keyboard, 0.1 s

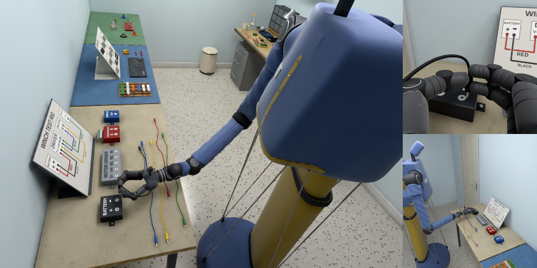R -239 917 668, -89 4 -45, -45 -2 89, 0, tips 0 -13 159, 15 7 159, -15 11 160. Base. Camera 1017, 9 64 76, 99 -13 0

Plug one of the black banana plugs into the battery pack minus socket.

-
